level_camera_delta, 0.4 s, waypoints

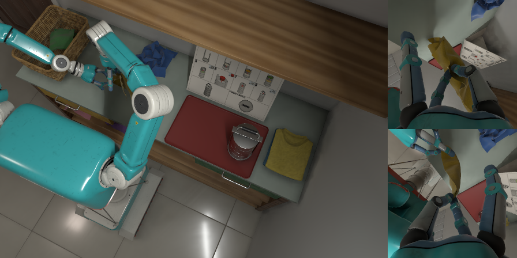R -296 969 596, 0 100 1, 97 0 -24, 0, tips 0 -6 125, 76 0 122, 0 1 126, -83 0 119. L -382 1148 654, 79 61 -2, -3 8 100, 0, tips 0 6 123, 84 0 118, 0 -6 123, -75 0 122. Base. Camera 1330, 0 94 34, 100 0 0

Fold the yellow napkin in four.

R503504495500481499500t500531474i500500500m500457460r498500498 L488491501504510509500t500473479i501500499m500536467r499500500 B500500500
